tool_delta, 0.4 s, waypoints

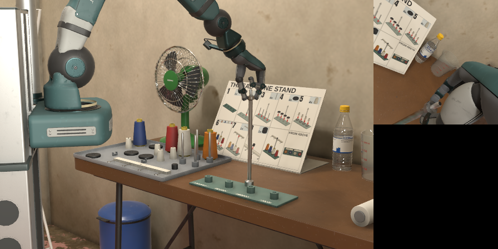R 183 212 1558, 0 100 0, 93 0 37, 11, tips 16 29 124, 15 65 125, 7 44 70. Base. Camera 1233, 0 19 98, 100 0 0

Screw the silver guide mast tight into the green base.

R500500500500500500494t484505500i516495500m500500500 B500500500
